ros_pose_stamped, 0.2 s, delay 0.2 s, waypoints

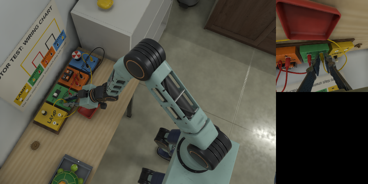R 637 -11 64, 72 27 -64, -34 94 1, 18. Base. Camera 237 204 1140, 10 -35 -93, -91 -40 5
pose: {position: {x: 0.6370, y: -0.0107, z: 0.0638}, orientation: {x: -0.152, y: 0.892, z: 0.079, w: 0.418}}
gripper: {position: 0.0177}
base: {forward: 0.0000, left: 0.0000, turn_left: 0.000}

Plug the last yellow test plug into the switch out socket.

pose: {position: {x: 0.6351, y: -0.0114, z: 0.0658}, orientation: {x: -0.152, y: 0.892, z: 0.080, w: 0.419}}
gripper: {position: 0.0238}
base: {forward: 0.0000, left: 0.0002, turn_left: 0.000}
